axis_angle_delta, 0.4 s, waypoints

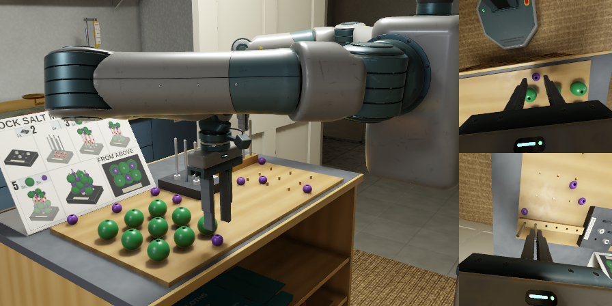R 724 -295 147, 0 0 -100, 0 100 0, 7. L 412 210 73, 0 0 -100, 0 100 0, 44. Base. Camera -219 942 502, 61 -75 -27, -78 -63 -2

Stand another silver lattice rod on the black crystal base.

right position: 0.1 1.1 5.2; rotation: -0.72 -0.66 -0.22 0.1; gripper: 0.0
left position: 0.0 0.0 0.0; rotation: -1.00 -0.03 -0.01 0.1
base: 0.0 0.0 0.0
